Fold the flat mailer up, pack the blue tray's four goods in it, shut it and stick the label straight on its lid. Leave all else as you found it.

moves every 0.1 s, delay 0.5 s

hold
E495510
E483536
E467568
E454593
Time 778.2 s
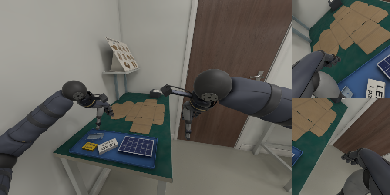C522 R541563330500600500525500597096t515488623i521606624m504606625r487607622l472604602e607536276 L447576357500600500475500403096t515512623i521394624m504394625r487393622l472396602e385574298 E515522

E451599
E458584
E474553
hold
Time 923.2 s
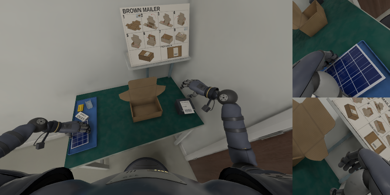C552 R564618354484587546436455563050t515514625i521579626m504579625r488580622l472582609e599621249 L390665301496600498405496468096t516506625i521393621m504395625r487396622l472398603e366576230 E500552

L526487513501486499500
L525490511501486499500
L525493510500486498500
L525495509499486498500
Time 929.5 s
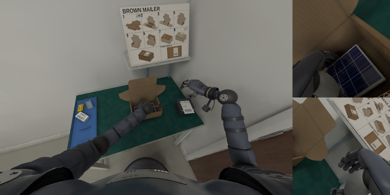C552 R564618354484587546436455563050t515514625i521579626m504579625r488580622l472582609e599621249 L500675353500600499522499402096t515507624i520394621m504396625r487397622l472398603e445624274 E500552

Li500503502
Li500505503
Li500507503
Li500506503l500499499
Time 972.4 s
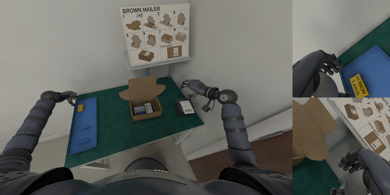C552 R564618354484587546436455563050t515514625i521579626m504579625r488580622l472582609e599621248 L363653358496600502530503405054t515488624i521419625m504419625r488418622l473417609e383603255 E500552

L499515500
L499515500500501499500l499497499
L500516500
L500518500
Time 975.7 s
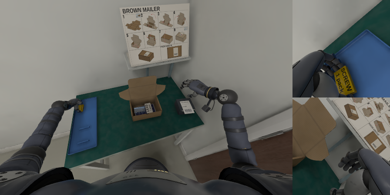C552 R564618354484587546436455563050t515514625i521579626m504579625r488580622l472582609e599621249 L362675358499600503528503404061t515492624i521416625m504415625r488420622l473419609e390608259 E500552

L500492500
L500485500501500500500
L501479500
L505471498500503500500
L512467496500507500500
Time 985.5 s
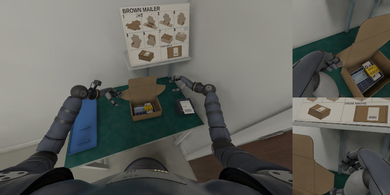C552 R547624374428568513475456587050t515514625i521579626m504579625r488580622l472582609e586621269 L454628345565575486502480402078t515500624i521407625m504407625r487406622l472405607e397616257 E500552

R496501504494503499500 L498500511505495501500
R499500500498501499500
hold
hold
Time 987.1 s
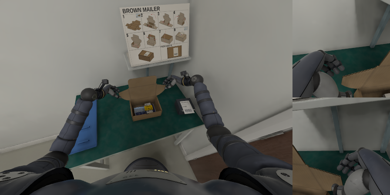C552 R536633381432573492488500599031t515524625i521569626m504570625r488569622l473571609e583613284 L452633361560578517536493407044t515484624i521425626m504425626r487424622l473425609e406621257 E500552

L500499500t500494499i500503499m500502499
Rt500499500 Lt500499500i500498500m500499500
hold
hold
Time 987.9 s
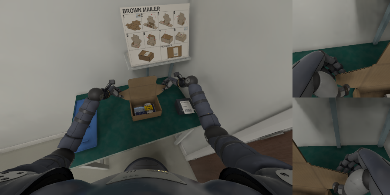C552 R532637381437577493494504600025t515527624i521566625m504567625r488568622l473570609e580615283 L455637363556581516540491409023t515472624i521435625m504434625r487433622l473430609e410622260 E500552

Rt500504500i500495500m500495500r500495500l500495500 Li500504500m500504500r500505500l500505500
Rt500504500i500495500m500495500r500495500l500495500 Lt500497500i500504500m500505500r500506500l500505500
Ri500495500m500495500r500495500l500495500 Lt500497500i500504500r500505500l500505500
Rt500504500i500495500m500495500r500495500l500495500 Li500504500m500505500r500506500l500505500
Rt500504500i500495500m500495500r500495500l500495500 Lt500497500i500504500m500505500r500506500l500505500
Rt500504500i500495500m500495500r500495500l500495500 Lt499497500i500504500m500505500r500506500l500505500
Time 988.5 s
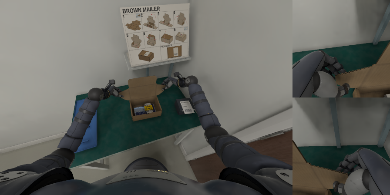C552 R532637381437577493494504600018t515530624i521563625m504563625r488563622l473566609e580615283 L455637363556581516540491409018t515469624i521436625m504436625r487437622l473435609e410622260 E500552

Rt500504500i500495500m500495500r500495500l500495500 Lt499497500i500504500m500505500r500505500l500505500
Rt500501500i500498500m500500499r500499500l500494500 Lt500496500i500504500m500505500l500504500
Rt501505498i500498499m500500499r500498499 Lt500496500i500504500m500504500l500503500
Rt501509497i499497498m500499499r500497499 Lt500501500i500505500m500500499
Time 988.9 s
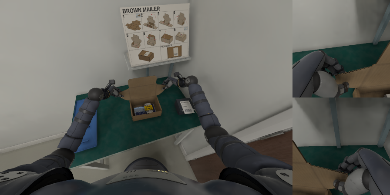C552 R532637381437577493494504600008t515534624i521557625m504557625r488558622l473560609e580615283 L455637363556581516540491409010t516466624i521440625m504442625r487443622l473440609e410622260 E500552

Rt501511496i499497498m500498499r500497499 Lt500498499i500501500m500502499r500503499l500503500
Lt501493498i500501499m500503499l500503500
Rt501510497i500497499m500498499r501497499l500499500 Lt501488497i499502498m500504499
Lt501488496i499503498m501504498r501501500
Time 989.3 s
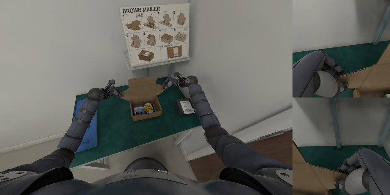C552 R533637381437577493494504600003t515535625i521553626m504554625r487555622l472553609e580615283 L455637363556581516540491409003t515464624i521445625m504446626r487448622l473446609e410622260 E500552

Ri500496499m500497499 Li500504498m501506497r501502499l500501500
hold
Lt501490497
hold
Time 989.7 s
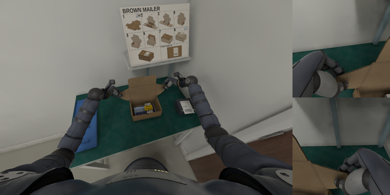C552 R532637381437577493494504600000t515538624i520552624m504554624r487554622l473551609e580615283 L455637363556581516540491409000t515463624i521448625m504447626r487450622l473449609e410622260 E500552

hold
R500499499499505494500 L502500499497496506500
R499499496498509487500 L503499497494492512500
R499499493498512486500 L504499494494488513500
R499499491498514487500 L505499492495486512500
R499499489498515488500 L506499490496484510500t500491497i499503500r500501500
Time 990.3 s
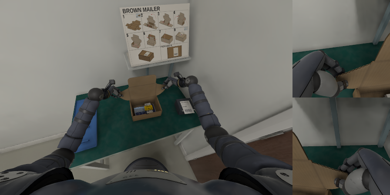C552 R532637381437577493494504600000t515538624i521551625m504553625r488554622l473551609e580615283 L455637363556581516540491409000t515462624i521448624m504447626r487450622l473450609e410622260 E500552

R498499487498516490500 L507500489498483508500i499503499m500508496
R496499486499517492500 L509500488501482505500t501492497i499502499
R494499485501518495500i500498499m501494497 L511500487504482502500t502491497i500503499r500501500
R492499483503518498500 L514500487507483500500
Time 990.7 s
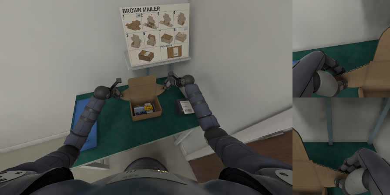C552 R533637379450586499509506599000t515538624i521551624m504554625r487555622l473551609e580615282 L456637361541590517553492416000t515461624i521448624m504446626r488451621l473450609e414622264 E500552

R490500482505517502500e493510485 L516500488509484498500e513505492
R488500483507515506500t501507498i500495498e496510482 L517501490511486496500i500506498m501509496e505503493
R487501485508513509500e497510479 L518502492513488494500e506504490
R485502487510509512500i499492497m500497499e501510478 L520502494515491493500i499508496r499496502e502503490
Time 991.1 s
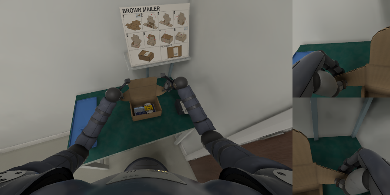C552 R533636374463593509534504594000t515538624i521551625m503555626r487555622l473551609e576619279 L458637357526593525573497432000t514461624i520448624m504445627r487452621l473450609e423625265 E500552

R484502489512505513500e503509475 L521503497516494493500e498503490
R483503491512501514500t499507497i500493497m500501500e501510474 L519503500517497492500t499492497m500504497r498492504e499504487
R483503493512499515500e500509473 L518503501517499491500e501505484
R488504492511499514500t496506498i500491497m500501500 L514505497514499493500t497491497i500509497m500501499r500500501
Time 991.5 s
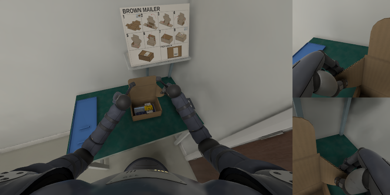C552 R529636368463589526557499582000t516539624i521554625m504552624r488552621l473551609e573624272 L464637353521588543587503451000t516460624i521445626m504447626r488456619l473450609e429628262 E500552

R494506490510499512500 L510506493511499495500
R497509488509498510500 L508509490509500497500t494491497r501503499
R499512487509498507500 L507511489507501500500
R500514487508497504500t496507498m500496499e497504470 L506513488505502502500
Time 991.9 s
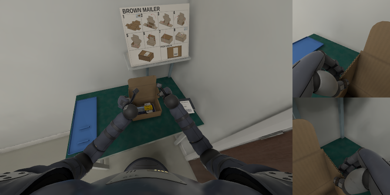C552 R523637365450575543563497577000t518539624i521558626m504551624r488552621l473551609e573628262 L471637352524572565592504461000t518461624i521443626m504450624r487452622l473450609e430629257 E500552

R500516487507497503500e497503473 L506515488505503503500
R500517489506496504500e501501478 L505516489504503503500e498502485
R501517490504495505500e505500484 L504516491503503503500e499502486
R502517493501496509500e508499490 L503516492503503502500
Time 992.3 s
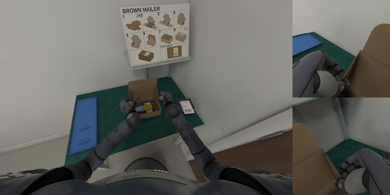C552 R522639361441560554564496576005t517538624i520561627m504554625r488552621l473551609e574631250 L474639350524561576594506466003t518462624i521440627m504447625r488453621l473450609e430631250 E500552

R502517495498497512500 L502516493503504502500
R501513497497497509500 L502512496
Rt503511497i499487496m501494497
hold
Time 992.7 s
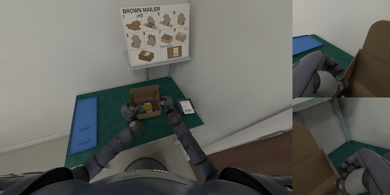C552 R524644357437551558563490577007t514536624i521561627m504555626r488552621l473551609e573632239 L474644345521556580593513466003t515462624i521440627m504447625r488453621l473450609e430632244 E500552

Lt500491497i499513496m500503499
Lt500493498i499510497m500502500
Rt504511497m500493497 Lt500498499i500503499m500501500
Lt500501500i500499500m500499500r500499500l500499500
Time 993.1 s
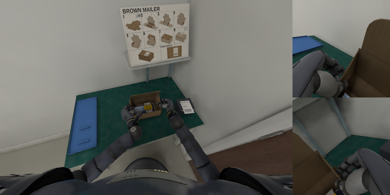C552 R525648355429543556562498579008t511534625i521559627m504556626r488552621l473551609e576632235 L474648343521553582592517465003t514462624i522440627m504447625r488453621l473450609e428632241 E500552

Lt500502500i500498500m500497500r500497500l500497500
Lt499503500i500497500m500496500r500496500l500496500
R497502500499499500500 Lt499504500i500497500m500495500r500495500l500495500
Lt500504500i499499499m500493500r500489500l500490500
Li499501498r500491500l500492500
R497503499 Lt501501500i499503498m500496500r500490500l500493500
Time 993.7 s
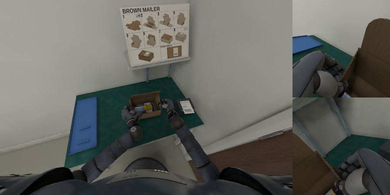C552 R525648355429543556562498579008t513535625i521559627m504556626r488552621l473551609e576632235 L474648343522553582592517465006t514464624i522438627m504447626r488453621l473450609e428632241 E500552

Li499504498l500495500
L500501499
L500502495501501499500i500505499
L501505489502503499500
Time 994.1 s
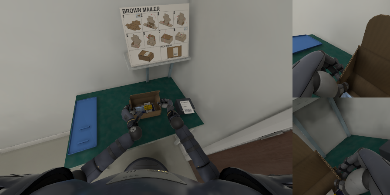C552 R525648355430543557562498578007t514535625i521559627m504555626r488552621l473551609e575632235 L475649343522554581592517464016t514468624i522434627m504440625r488445621l473442609e428632241 E500552

L502507481500504499500i500504499
L502508477497503499500i500504499
L501506484
Li500501500
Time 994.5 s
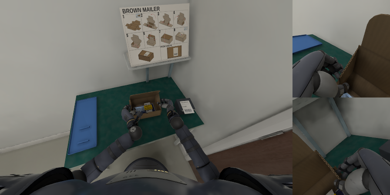C552 R525648355430543557562498578007t514535625i521559627m504555626r488552621l473551609e575632235 L475649343523553581592517463017t514468624i520435625m504438625r488437621l473436609e428632240 E500552

Rt503510497i499487495m501493496 Li500499501
Li500498501
L498498498499500500500t500496500i500501501m500504500r500503500l500504500
L492490488497501503500t500495500i500504500m500505500r500504500l500505500e488496495
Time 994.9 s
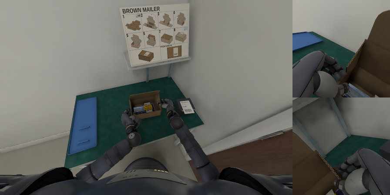C552 R525648355430543557562498578007t515535624i521559627m504555626r488552621l473551609e575632235 L476652335527554580590515459015t515468624i521439624m504438625r488437621l473435609e425631235 E500552

L485481478494502506500m500505500l500505500
Rt500510498 L485475477491503508500t500495500i500505500m500506500r500504500l500505500
L488471483491505509500t500496500i500504500m500505500r500504500l500505500
L494466492492508511500t500496500i500504500m500506500r500504500l500505500e487496507
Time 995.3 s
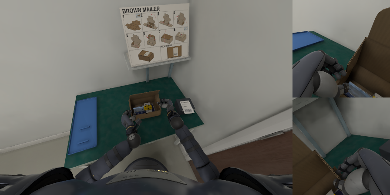C552 R525648355430543557562498578006t516535624i521557626m504554625r488552621l473551609e575632235 L476652334527554579590515459015t515468624i521439625m504438625r488437621l473435609e424631234 E500552

L499463498493509511500t500496500i500505500r500504500l500504500e491498517
L502462502495510512500t501496499i500502499m500502499r500505500
L503462505497510513500t502482493i499510496m500505497
L506464507498510515500t504467483i499518492m501509495
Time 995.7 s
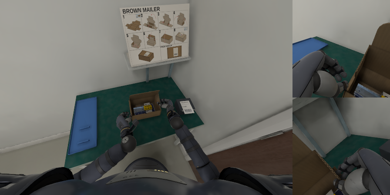C552 R525648355430543556562498579006t516535625i521557626m504554625r488552621l473551609e575632235 L471644326524565572587518454003t515462624i521443625m504445626r488442621l473442609e419629230 E500552

L509466508499511515500t505464479i499521490m501510495e507499533
L515470509499512514500t504474486i500517492m501507496e508498536
L520473510500512514500t503484492i502513495m500505498
L527478511500514513500t502493496i502508497m500502499
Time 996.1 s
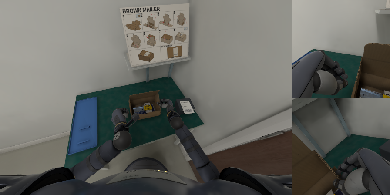C552 R525648355429543556562498579006t516535625i521557626m504554625r488552621l473551609e575632235 L470629324522575563575528441000t515458624i521447625m504449625r488447621l473446609e415628236 E500552

L534484512499515512500t501502499i502503499m499500500
L537489514499514512500t500503500i500501500m500499501e522494534
L539492515500513513500t500502500e523492534
L539493515501511513500e525491532
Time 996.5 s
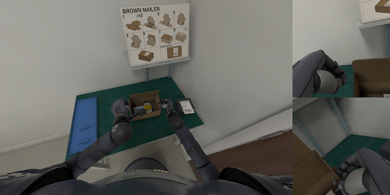C552 R525648355430543556562498579006t516535625i521557626m504554625r488552621l473551609e575632235 L475615328515580558557541429000t514453622i518446626m504450624r488449621l473447609e418628249 E500552

L536493513501509512500m500501500
Rt499511497i499488496m500495498 L521495508501505508500
L507499503t502484493i499510496m500505497
Lt501489496i499506497m501503498
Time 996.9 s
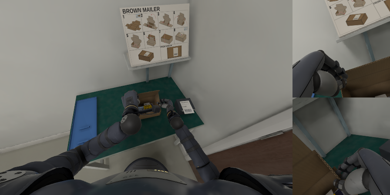C552 R525648355430543556562498579006t516535625i521557626m504554625r488552621l473551609e575632235 L489608333511583554532549419000t515457622i522447626m503450625r488449621l473447609e426626264 E500552

R498503500 Lt500499500i500501500m501500500
L499500500t500502501
Li500501500
L497501506500499502500
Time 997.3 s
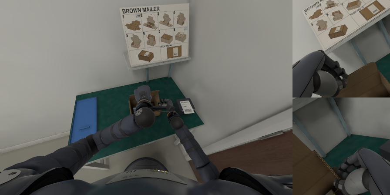C552 R524648355429543556562498579005t516535625i521557626m504554625r488552621l473551609e575632235 L501606338504584554516553417000t515458623i522447626m504450626r488449621l473447609e436623275 E500552

L493503517501496505500t500499500m500501499
L492505520501495506500
L495508514500496504500
L499510504499498502500i499502499
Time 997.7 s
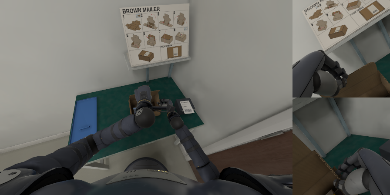C552 R524648355429543556562498579005t515535625i521557626m504554625r488552621l473551609e575632235 L501606338504584555516553417000t515457623i522447626m504450626r488449621l473447609e436623275 E500552

L502511495
L503514489t500496499i499504499m500502500r500504500l500505500
L503518488498499500500e497505491
L503522488t501496499
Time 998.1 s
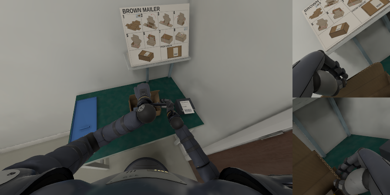C552 R524648355429543556562498579005t515535625i521557626m504553625r488552621l473551609e575632235 L499608344496583555517555418000t515457623i522447626m504450625r488449621l473447609e437622277 E500552

L502524490i500504498
L502525492
L501526495498500500500
L500526498
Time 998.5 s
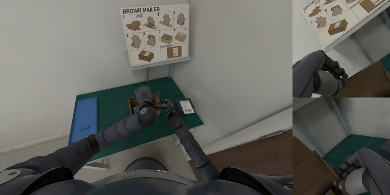C552 R525649355430543556562498579006t514535625i521557626m504554625r488552621l473551609e575632235 L500612341494584555517555418000t514456623i521447626m504450625r488451621l473449610e437623276 E500552

L500525500499500501500t501493499i499504499m500502499
L499523501501501501500t501494499e492501496
L498522503501502502500
L498520505502503502500t501494498
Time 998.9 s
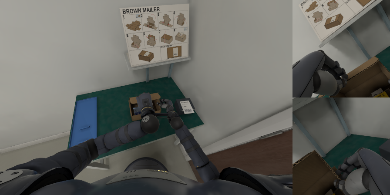C552 R524649355430543556562498578006t514535625i521557626m504554625r488552621l473551609e575632235 L501620337494584554518554417000t514457623i521448625m504450625r488453621l473452609e436625271 E500552

Rt502511497 L497519507502504503500t501493497
L497515506t501494498m500501499r500498500l499499500
Lt501493498i500506498r500497500l500496500
L499502501500501500500t501492497m500502499
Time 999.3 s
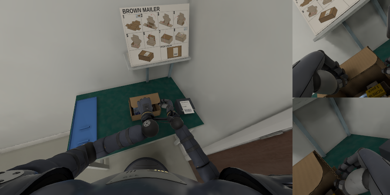C552 R524649355429543556562499579006t514535625i521557626m504554625r488552621l473551609e575632235 L501629336493584554516554417000t515457624i521448626m504450625r488453621l473452609e434626268 E500552

Lt502491497i499507497r500499500
Lt502490496i499508497
Lt502489496m501503499
Rt501506498i500494498m500498499 Lt502492497i499507497
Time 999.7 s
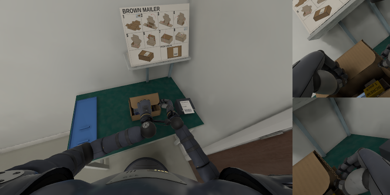C552 R524649355429543556562498579006t515535625i521557626m504554625r488552621l473551609e575632235 L500636338492583556511556418000t515456623i521447626m504450625r488452621l473451609e430626267 E500552

Rt501500500i500499500m500499500 Lt501500500i499503499m500501500r500499500
Rt500498500i500502500m500502500r500502500l500502500
Rt500497500i500503500m500503500r500503500l500503500 Li500503499
Rt500497500i500504500m500505500r500505500l500505500
Rt500494499i500508499m500509500r500509500l500512500 Lt500498499
Rt500497500r500510500l500510500 Li500502499
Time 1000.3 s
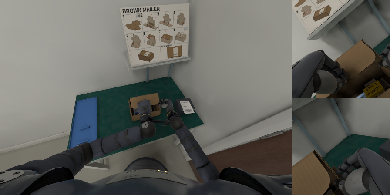C552 R524649355429543556562498579006t515534625i521557626m504554625r488552621l473551609e575632235 L500636338493583556510556418000t515455623i521447626m504450625r488450621l473448609e430626267 E500552

Ri500504499
Rt500501500i500500499l500506500
Ri500498500
R501501498499500500500
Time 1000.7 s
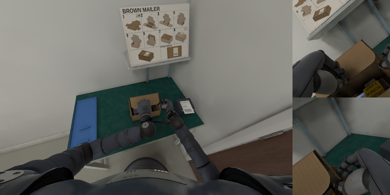C552 R524649355429543555561499579013t515531625i521561627m504557625r488555621l473554609e575632235 L500636338493583556510556418000t515457624i522447626m504451625r488450621l473448609e430626267 E500552

R502502493498499499500
R505505487496498497500 L500501501499499500500
R508507480494497495500 L500502501
R515503484493496491500 L500503501498498500500
